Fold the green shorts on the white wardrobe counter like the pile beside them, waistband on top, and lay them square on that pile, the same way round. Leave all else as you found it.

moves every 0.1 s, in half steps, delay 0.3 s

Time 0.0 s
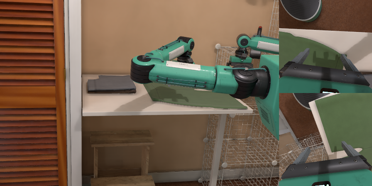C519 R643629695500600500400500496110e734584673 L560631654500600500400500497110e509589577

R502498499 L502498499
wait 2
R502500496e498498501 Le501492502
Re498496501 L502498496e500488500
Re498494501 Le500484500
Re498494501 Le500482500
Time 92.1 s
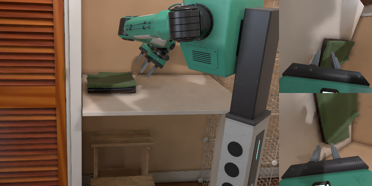C519 R504629754447584491417446485034e624569740 L514630701447585491417447485033e492556632

hold
L501498497
hold
R501496497500500500493 L501498497501500502540
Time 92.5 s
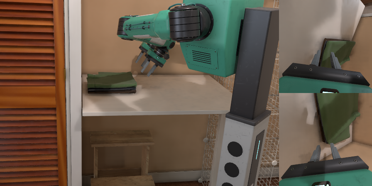C519 R504629754448585491417447485034e624568740 L514630701448585491416447485033e492556632

R495496496 L501496495500500500540e500494500
R490494494500500500493 L501494490502500499540e495492499
R483492491 L502492487502500499540
R478492490503500501493 L503490482502500496535
R470490488 L506488478504500495500
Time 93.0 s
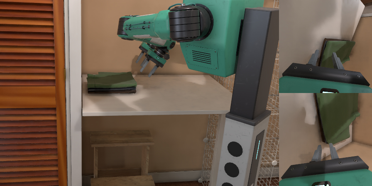C519 R504629753448585490417447485020e623569740 L514629700448585491416447485068e491555632

R464490486501500502495 L506488475504502495500
R458488483 L509486472504502495500
R452488482503502501497 L509484469503500493500
R446488479 L510484466505500492500
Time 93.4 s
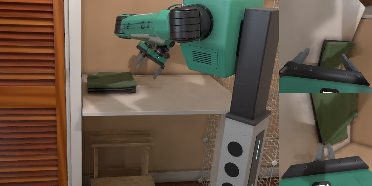C519 R497627751447584491417446485007e618569740 L515627696451587494415450484110e487554629

R443490478503500501500e441498491 L509484464507500491500
R445492477503500501500e443496490 L510484466507502491500
R446494476 L509486469505502492500
R446494476503500501500 L510486471505500492500
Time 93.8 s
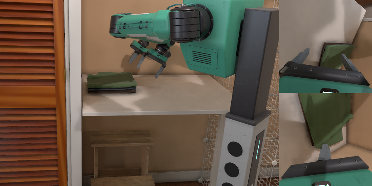C519 R487626748447584492417446485000e607569739 L517625691455589497413455483110e480553625

R446494476504502502500 L510486473505500492500
R445496474 L508488474507502491500
R448496475503500501500 L509490476507502491500
R447496473503500501500 L509490476505500492500
